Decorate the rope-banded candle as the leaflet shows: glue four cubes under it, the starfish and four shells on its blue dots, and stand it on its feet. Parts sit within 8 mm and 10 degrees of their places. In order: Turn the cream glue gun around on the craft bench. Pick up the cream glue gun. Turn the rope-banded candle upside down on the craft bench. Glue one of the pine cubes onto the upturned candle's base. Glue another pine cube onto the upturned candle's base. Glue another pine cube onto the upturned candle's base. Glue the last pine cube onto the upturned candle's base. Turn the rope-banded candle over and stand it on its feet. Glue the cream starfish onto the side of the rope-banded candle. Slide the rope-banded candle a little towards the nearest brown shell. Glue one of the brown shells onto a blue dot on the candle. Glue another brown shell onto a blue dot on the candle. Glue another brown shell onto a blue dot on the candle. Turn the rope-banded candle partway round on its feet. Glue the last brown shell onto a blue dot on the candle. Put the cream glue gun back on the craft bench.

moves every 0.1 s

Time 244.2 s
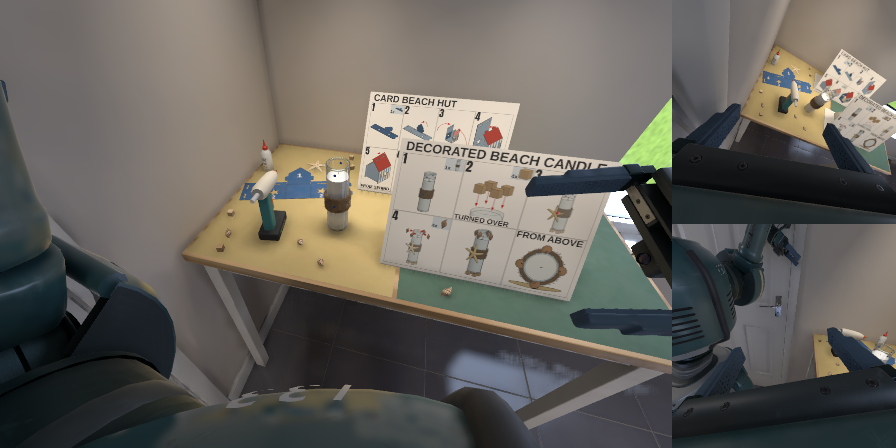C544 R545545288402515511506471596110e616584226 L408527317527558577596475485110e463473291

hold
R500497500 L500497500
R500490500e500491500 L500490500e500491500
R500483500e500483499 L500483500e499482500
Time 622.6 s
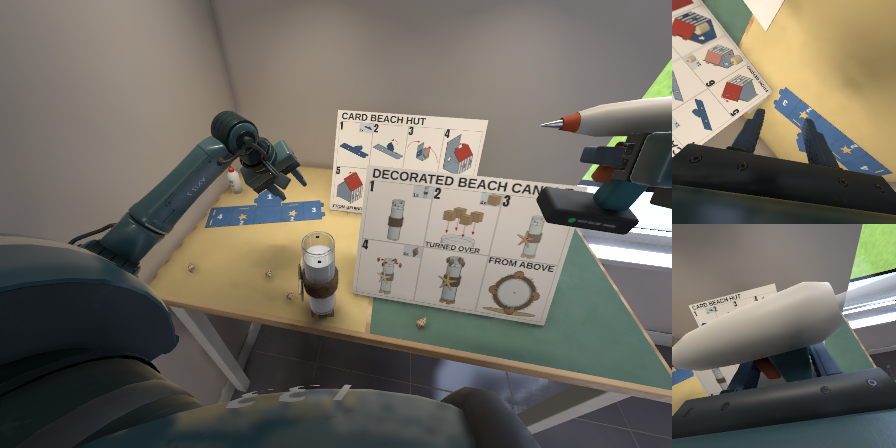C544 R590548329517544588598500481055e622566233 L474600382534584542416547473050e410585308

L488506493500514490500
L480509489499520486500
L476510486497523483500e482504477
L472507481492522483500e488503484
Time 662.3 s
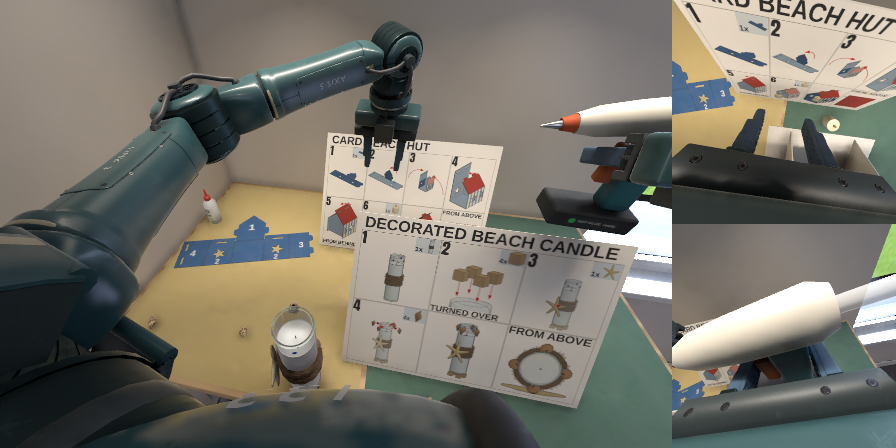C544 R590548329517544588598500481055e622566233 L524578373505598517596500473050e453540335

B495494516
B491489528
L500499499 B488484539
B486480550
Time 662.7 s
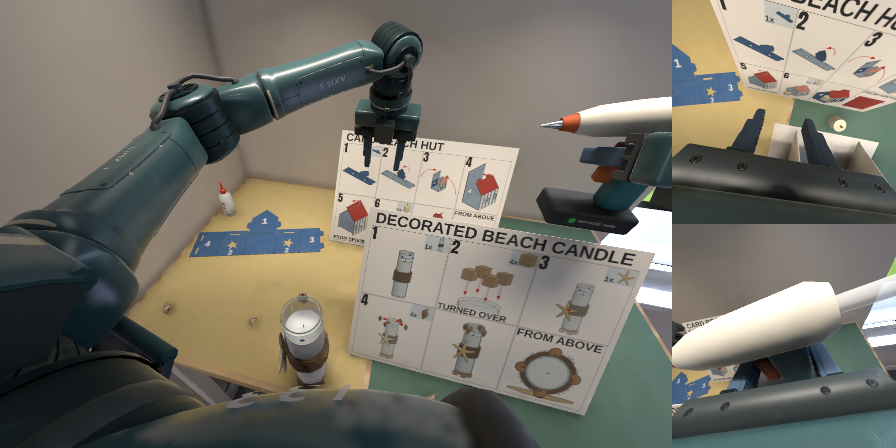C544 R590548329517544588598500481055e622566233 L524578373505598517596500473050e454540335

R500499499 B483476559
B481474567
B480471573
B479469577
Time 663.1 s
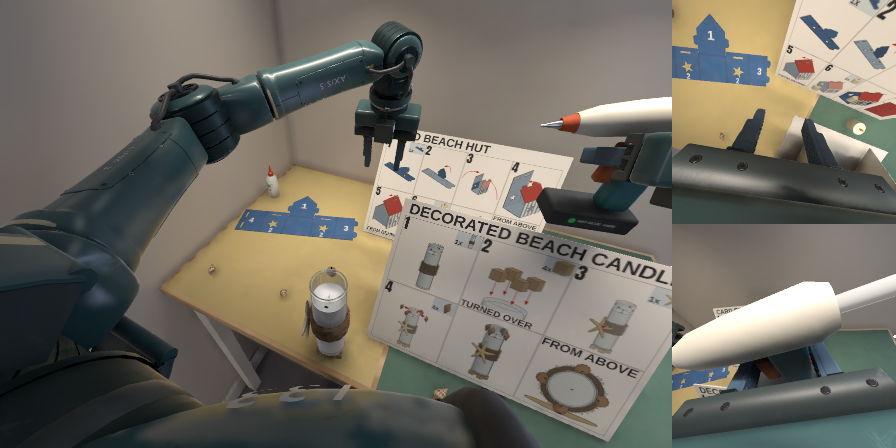C544 R590548329517544588598500481055e622566233 L524578373505598517596500473050e454540335

B478468579
B478468580
B478468579
B479470577
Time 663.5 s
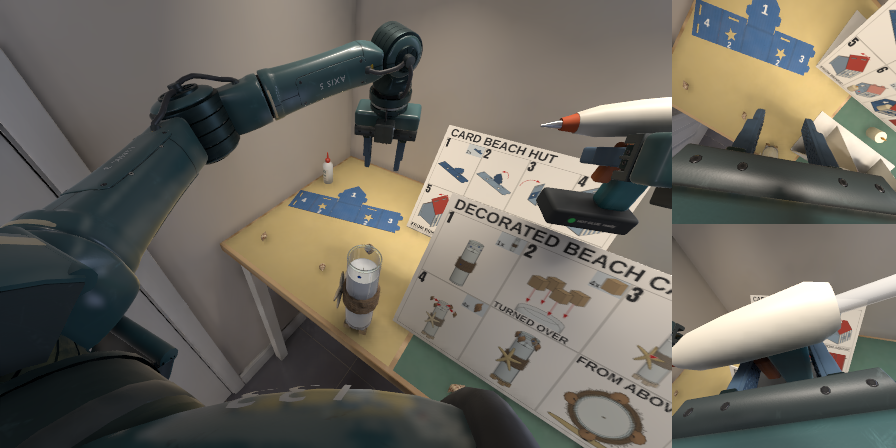C544 R590548329517544588598500481055e622566233 L524578373505598517596500473050e454540335

B480472572
B482474566
B484477558
B486480550
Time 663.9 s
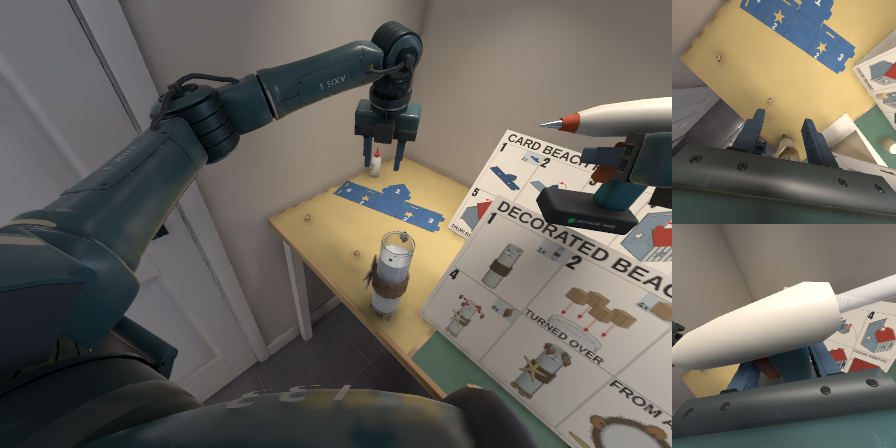C544 R590548329517544588598500481055e622566234 L524578373505598517596500473050e453540335

B488485539
B491489528
B495494516
hold
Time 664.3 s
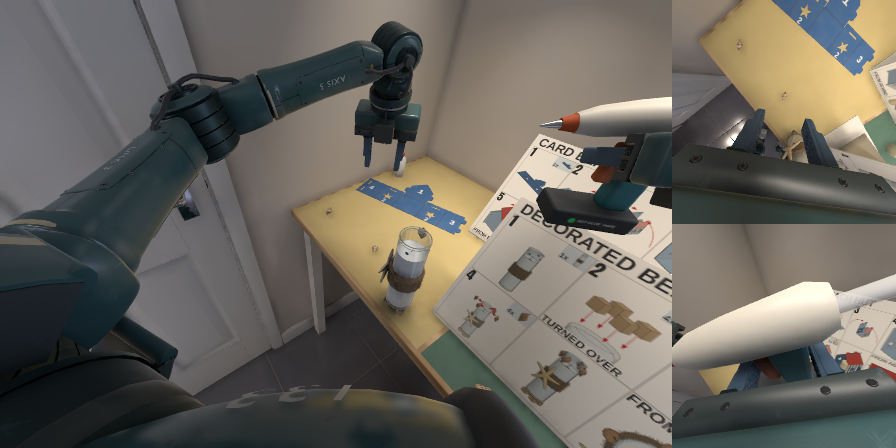C544 R590548329517544588598500481055e622566234 L524578373505598517596500473050e454540335

hold
hold
hold
hold
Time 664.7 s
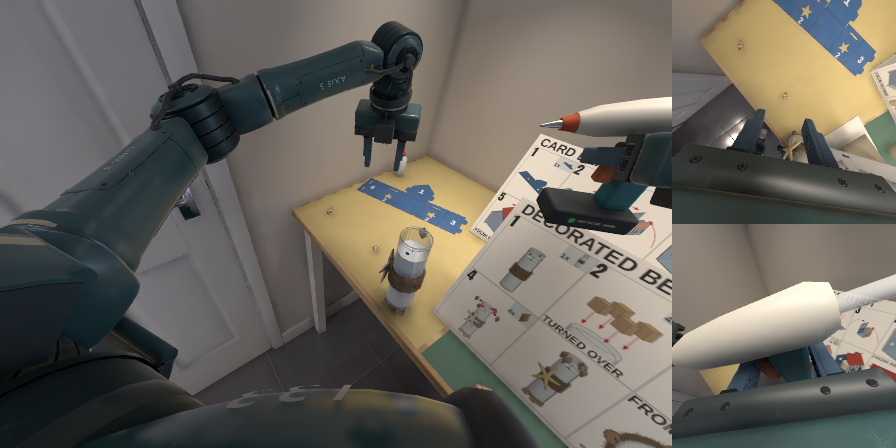C544 R590548329517544588598500481055e622566233 L524578373505598517596500473050e454540335

L500515500
L501532499
L501547499
L502552499
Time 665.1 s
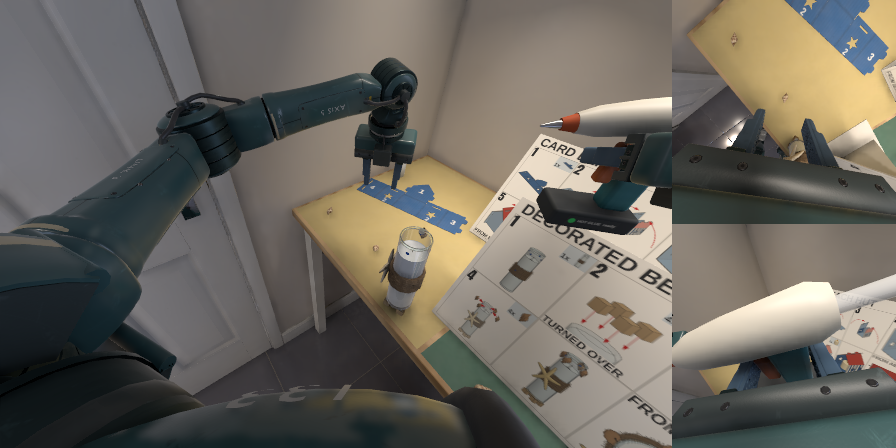C544 R590548329517544588598500481055e622566233 L524592373505598517596500473050e453545335

L501556499
L502556499500501500500
L501557499
L502556499
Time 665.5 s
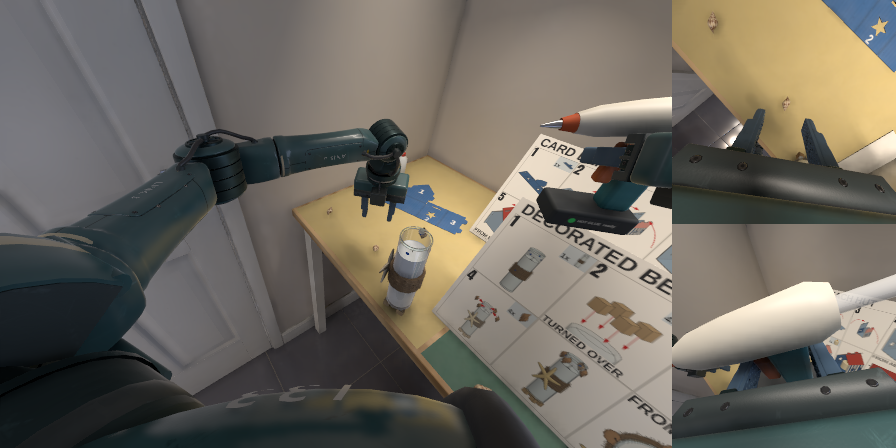C544 R590548329517544588598500481055e622566233 L525616373505599516596500472050e453556334

L501552499
L500546499
L500536499
L500526500
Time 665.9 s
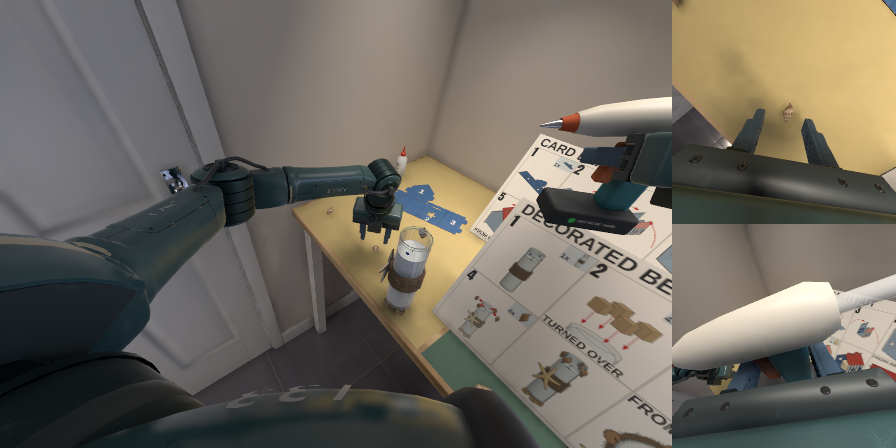C544 R590548329517544588598500481055e622566233 L525634372505599516596500472050e456565331

L500513500
hold
L500500500
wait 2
L501501500
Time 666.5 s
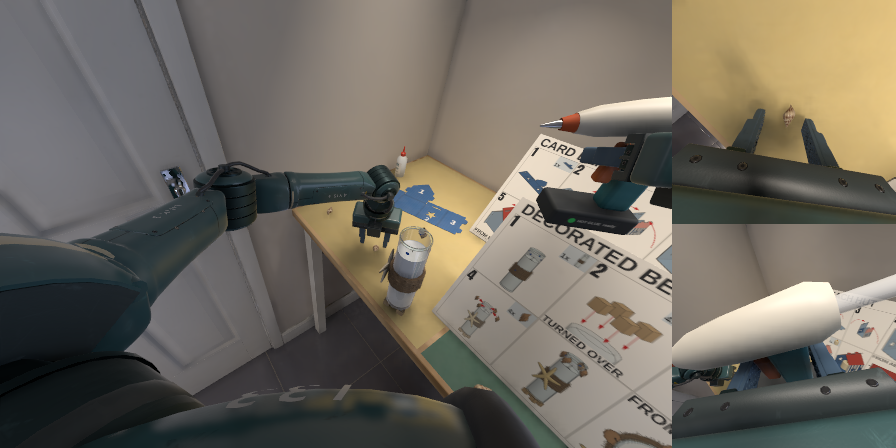C544 R590548329517544588598500481055e622566233 L525637372505599516596500472050e457567331

L502503501
L503505501501501500500
L503505501501501500482
L503505501
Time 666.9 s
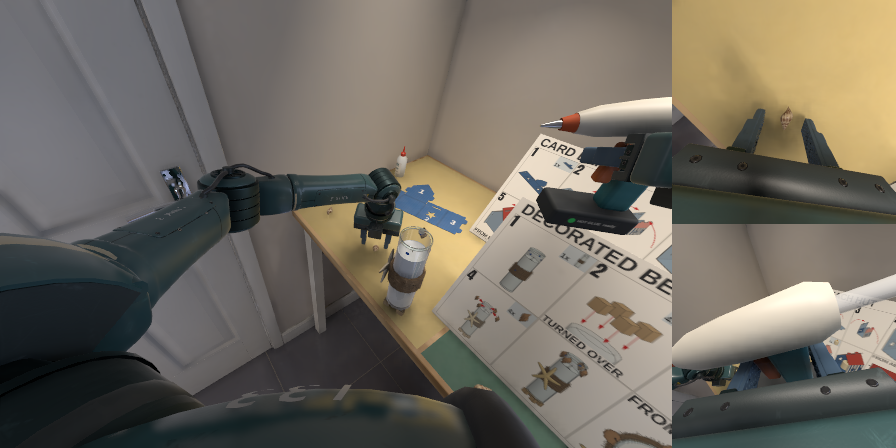C544 R590548329517544588598500481055e622566233 L527639373505598517596500472047e458568330

L503504501
L503505501
L501505501
L500505500
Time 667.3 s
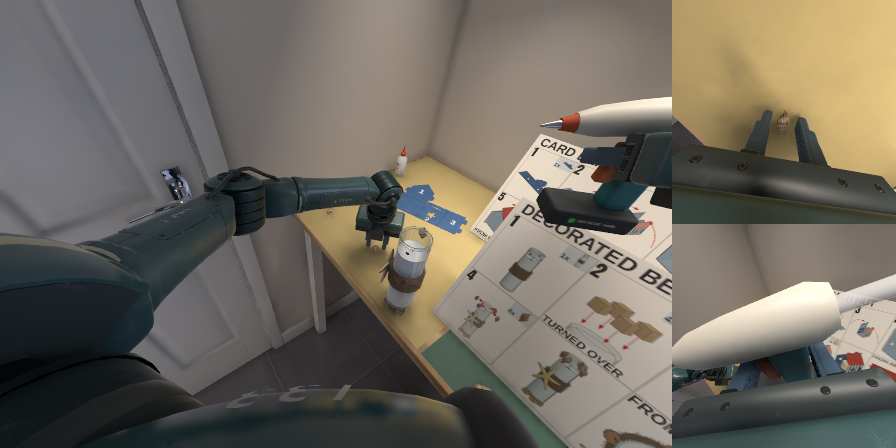C544 R590548329517544588598500481055e622566233 L528641373505598517596500472032e460569330

L500505500
L500505499
L500505500
L500505500
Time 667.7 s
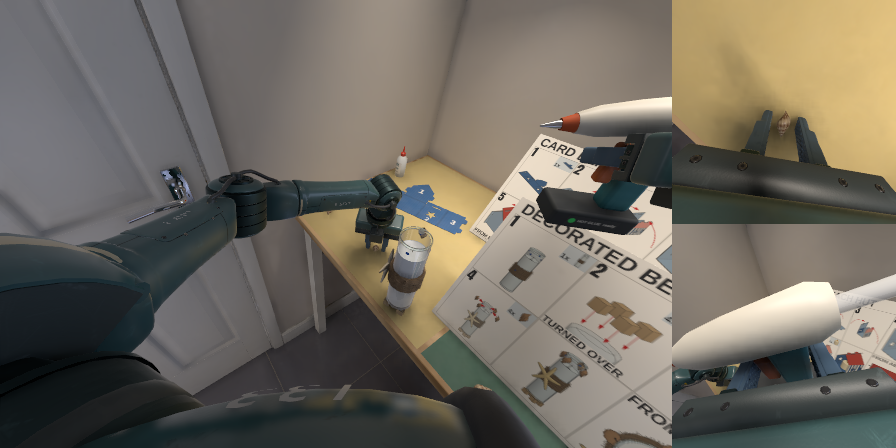C544 R590548329517544588598500481055e622566233 L528643373505598517596500472032e461570329

L500505500
L500500500
hold
hold
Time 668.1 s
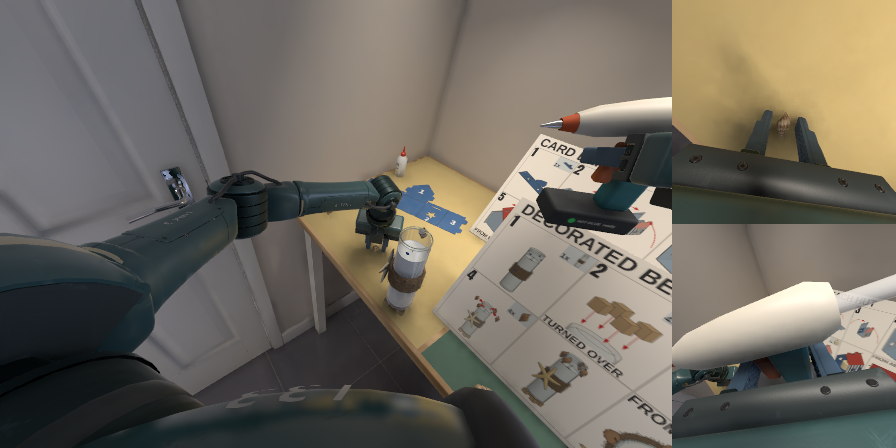C544 R590548329517544588598500481055e622566233 L528643373505598517596500472031e461570329

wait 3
L500499500
L500498500
hold
L499498500500500500481
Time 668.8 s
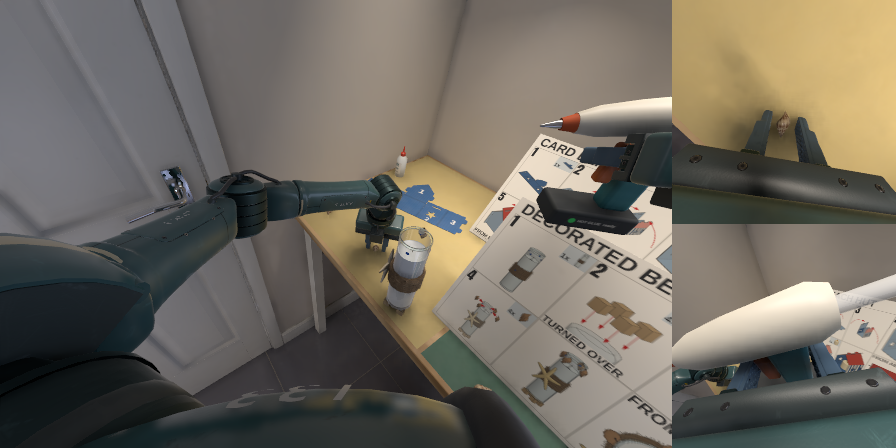C544 R590548329517544588598500481055e622566233 L528643373505598517596500472032e461569329

hold
hold
L501500500
hold
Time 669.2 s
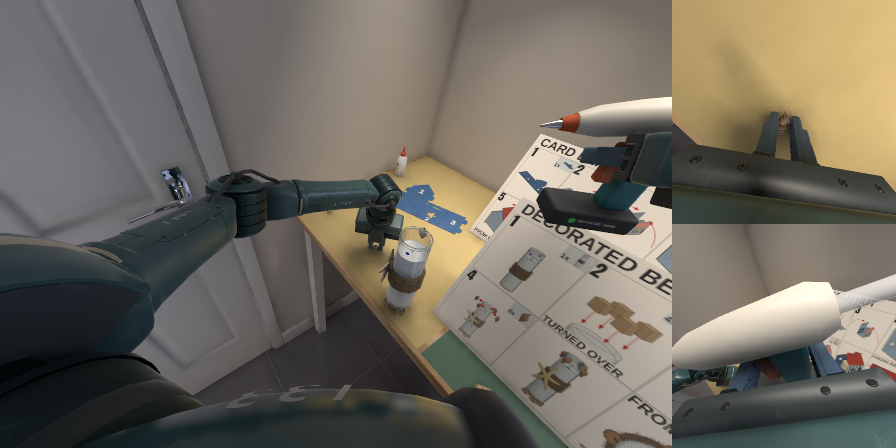C544 R590548329517544588598500481055e622566233 L528642373505598517596500472016e461569329

L500500500
L499500500500500500496
hold
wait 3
L500489500
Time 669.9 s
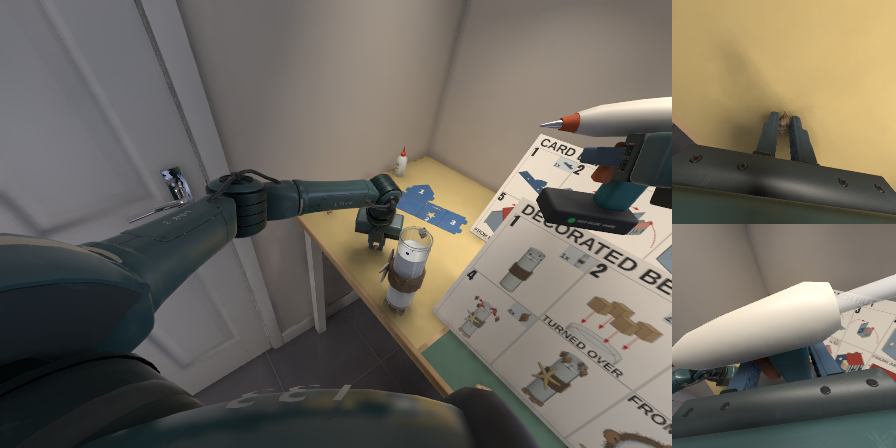C544 R590548329517544588598500481055e622566233 L528642373505598517596500471016e461569329

L501477500501501499500
L504468499503507493500
L506465496506513487500
L509459492508518483500
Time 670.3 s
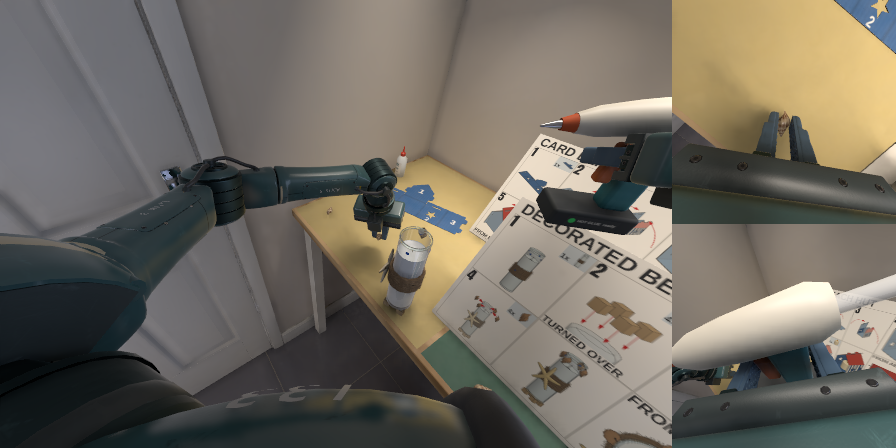C544 R590548329517544588598500481055e622566233 L529628372520596522591491459016e452565331

L512456487508520482500
L514453483508520481500
L515452480509520480500
L514451477509520480500
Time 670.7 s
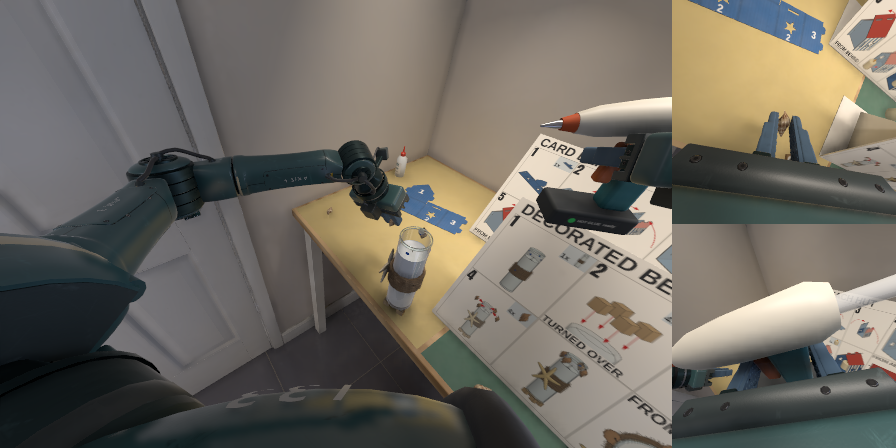C544 R590548329517544588598500481055e622566233 L535608365552582523570475433016e436562331

L513450476508519481500
L512449476508519481500
L512447476508519481500
L510446476508519481500
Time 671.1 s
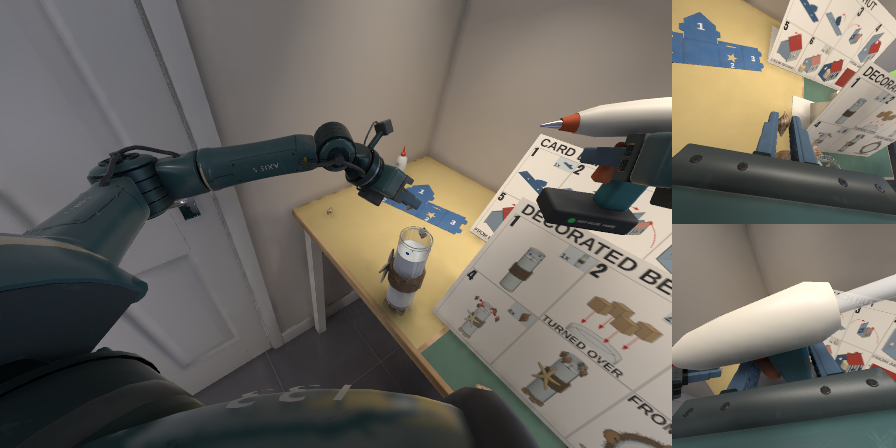C544 R590548329517544588598500481055e622566233 L540586354577562514541469414016e426560329

L508446476508519482500e485494496
L507446476509519482500e489495497
L507445476509519481500
L507446476508519481500
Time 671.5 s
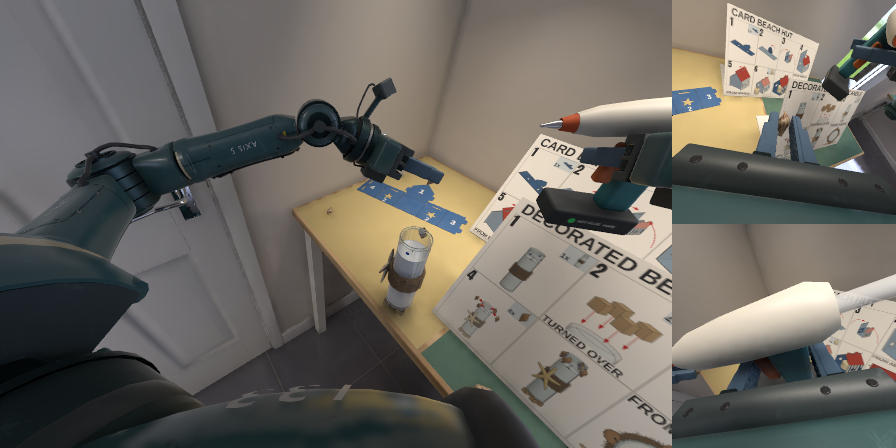C544 R590548329517544588598500481055e622566233 L543563344592539497507475404016e421559328

L508448476508520481500
L511453475509520480500
L515459475509520480500
L519470478509519481500
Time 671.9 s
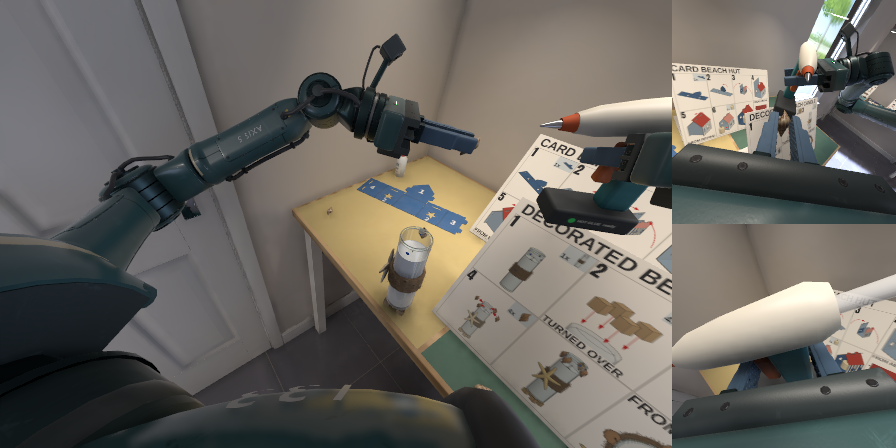C544 R590548329517544588598500481055e622566233 L548544334595514473474490404016e427565328

L522480480508517484500
L523491484505511489500
L521498489
L513500494
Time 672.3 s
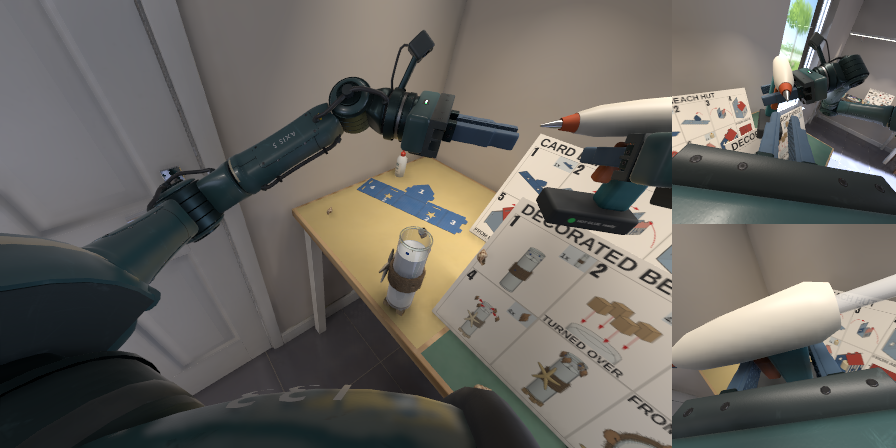C544 R590548329517544588598500481055e622566233 L556541328592504461461500408012e441572329

L504500498
hold
L500500500
hold
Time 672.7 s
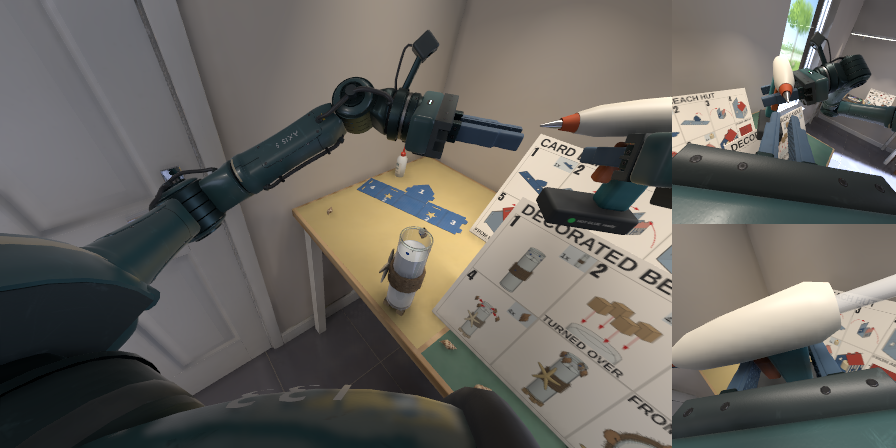C544 R590548329517544588598500481055e622566233 L557541328592504461461500408012e442571329

hold
hold
hold
hold
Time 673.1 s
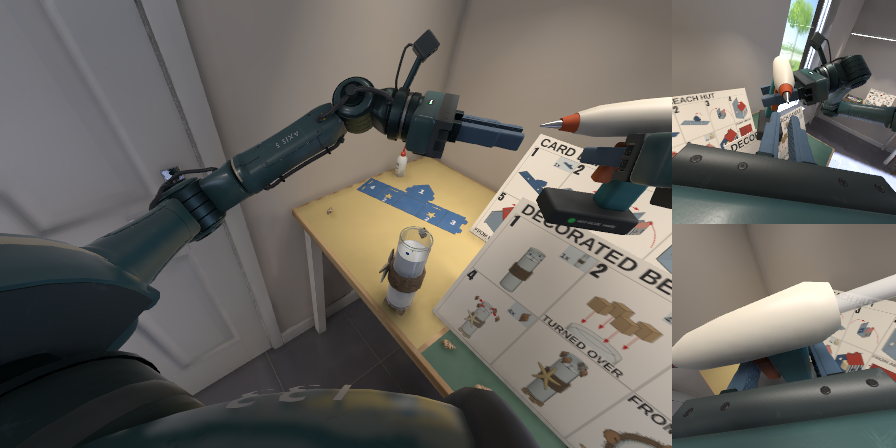C544 R590548329517544588598500481055e622566233 L557541328592504461461499408012e442571329

hold
L491500503501500502500
L484501507502500505500
L483506508505500512500
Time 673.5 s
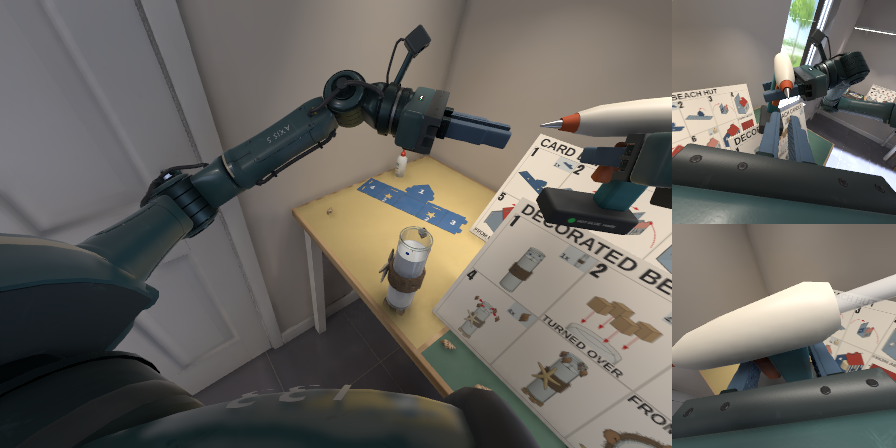C544 R590548329517544588598500481055e622566233 L553541330592509462461499408012e439570329

L488512506509499519504
L494516506511498524500
L498519506511498526509
L500521506511497526500
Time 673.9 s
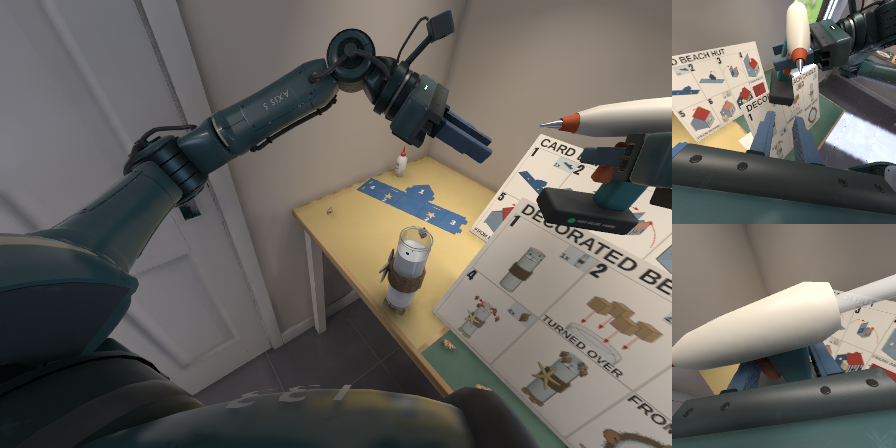C544 R590548329517544588598500481055e622566233 L551549332583546468464501407025e438556333

L501521505511497526510
L499519505511497526500
L496519505510497526510
L490520506510497526500
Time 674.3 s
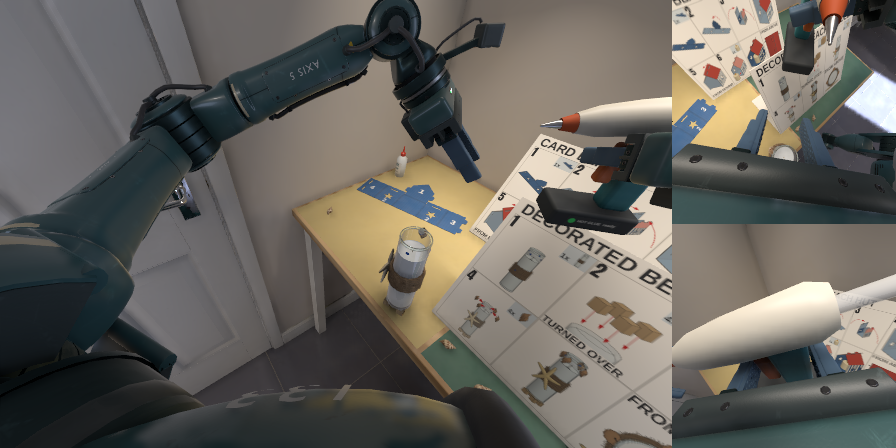C544 R590548329517544588598500481055e622566233 L550557335561577481468502405044e446543335

L483522506510499526507
L475525506509500526500
L469528505508501526500
L464530505508502526500
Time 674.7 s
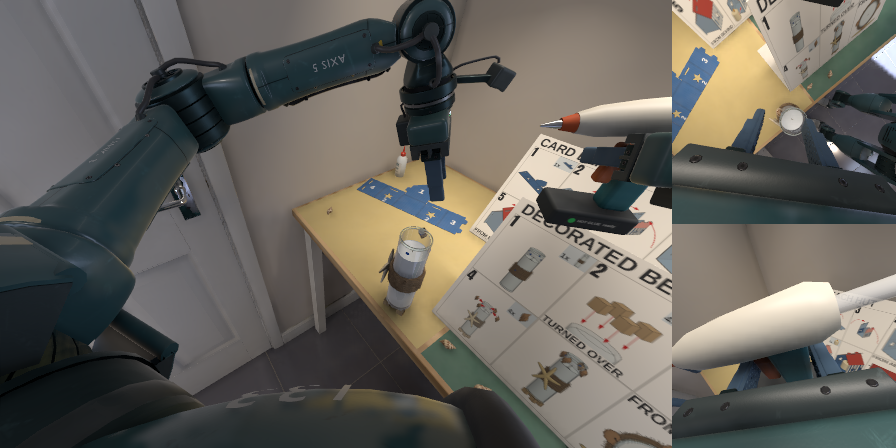C544 R590548329517544588598500481055e622566233 L539568337527596493467502406050e451536335

L462531504508504525500
L468526503506504520500
L477518502504503515500
L487509502502502508500
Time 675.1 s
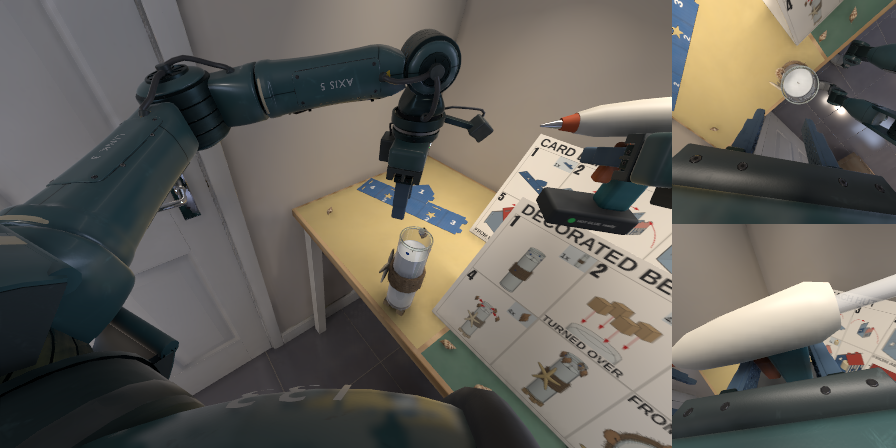C544 R590548329517544588598500481055e622566233 L527578339501600500462500408050e452535335

hold
hold
hold
B498499495
B492496482
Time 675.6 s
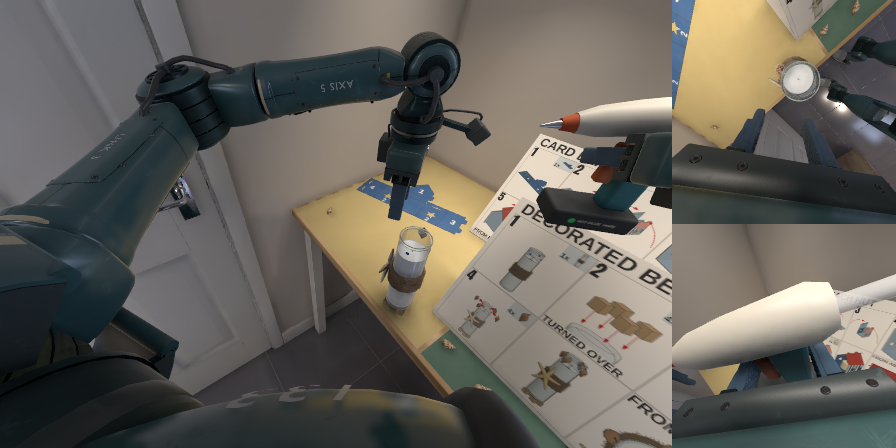C544 R590548329517544588598500481055e622566233 L527578339500600500461500408050e452535334

B484492464
L501499497 B476488448
B472487438
B471487437
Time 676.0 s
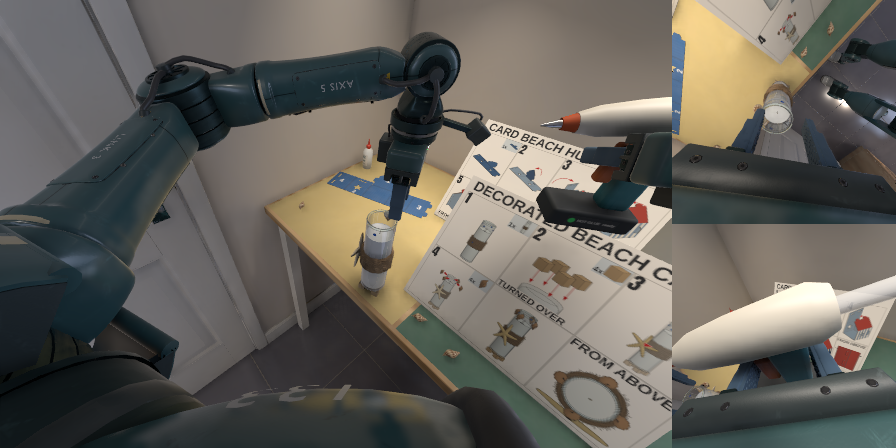C544 R590548329517544588598500481055e622566233 L527578339500600500461500408050e452535335

B474488444
B480490456
B489494474
hold
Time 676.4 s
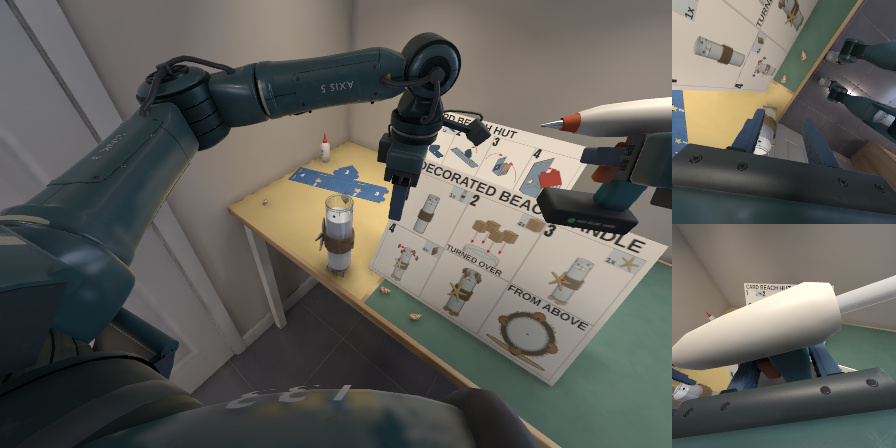C544 R590548329517544588598500481055e622566234 L527578339500600500461500408050e452535336

hold
hold
hold
hold
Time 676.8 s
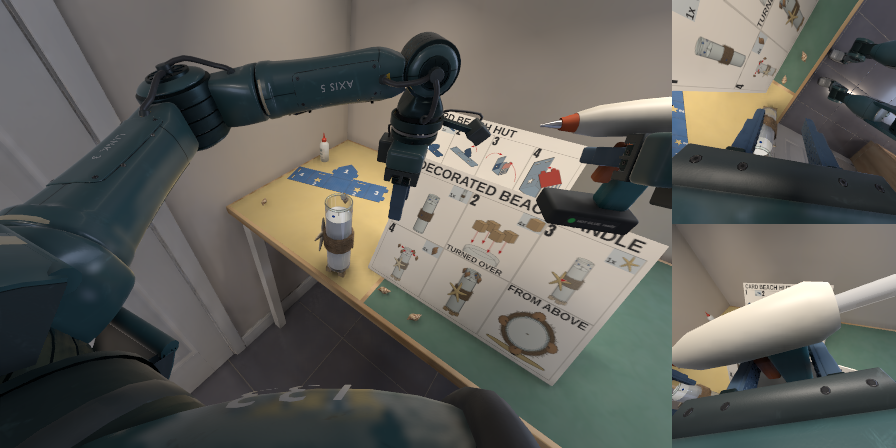C544 R590548329517544588598500481055e622566233 L527578339500600500461500408050e452535335

hold
hold
hold
hold
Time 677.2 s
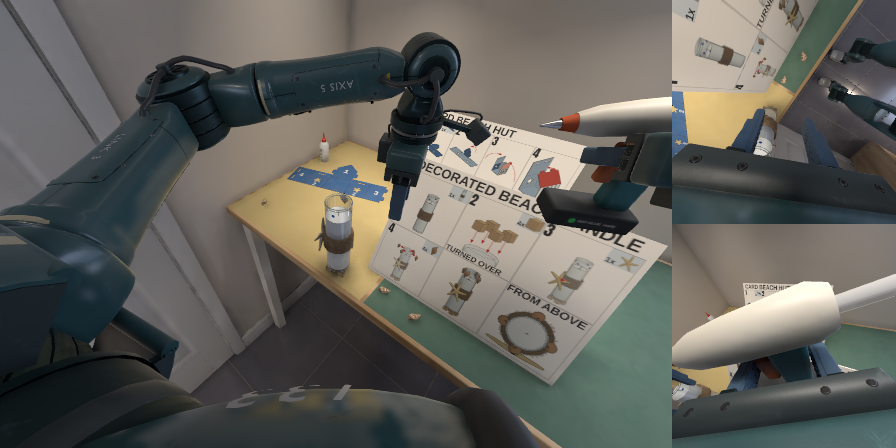C544 R590548329517544588598500481055e622566233 L527578339500600500461500408050e452535335

L500515500
L499532500
L498547501
L499553501
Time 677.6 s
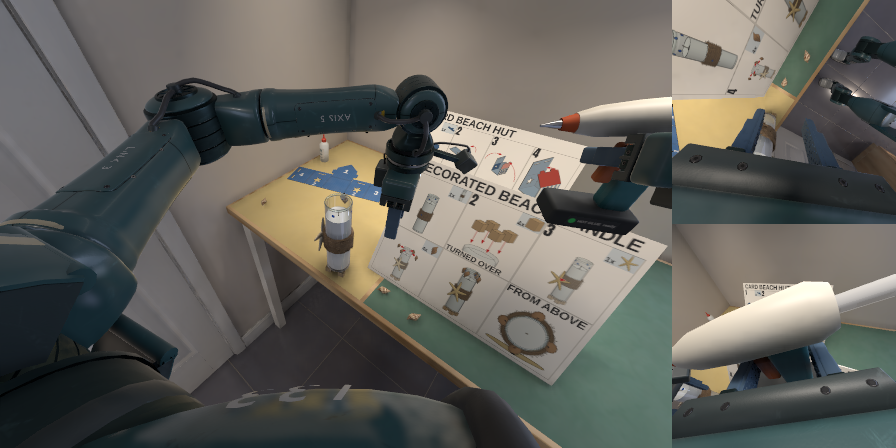C544 R590548329517544588598500481055e622566233 L526593339500600500462500408050e451540335

L499556500
L499556500500499500500
L499556501
L499556501501500500500
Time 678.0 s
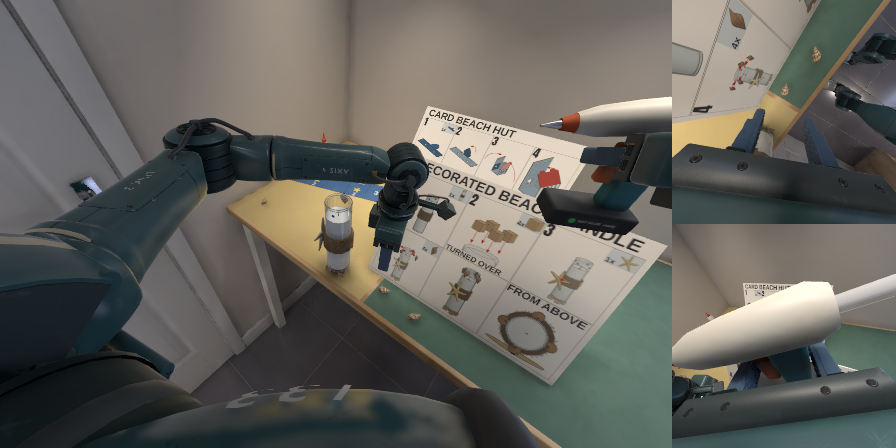C544 R590548329517544588598500481055e622566233 L526617340500600499462499407050e451552334

L499553500501500500500
L499547500
L499537500
L500527500
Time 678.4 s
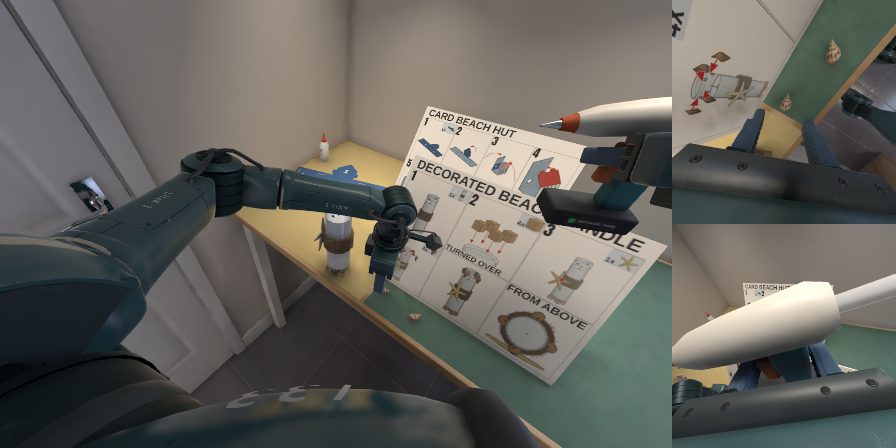C544 R590548329517544588598500481055e622566233 L526635339500600500462500407050e453561333

L500514500
hold
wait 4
L500499500
hold
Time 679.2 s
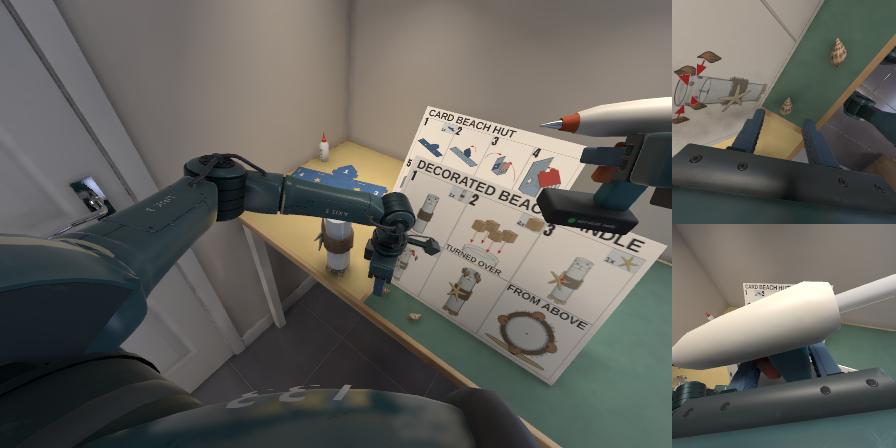C544 R590548329517544588598500481055e622566233 L526637340500600500462500407050e453563332

hold
hold
L503502498500498500482
L506504496500496500500
L506504496
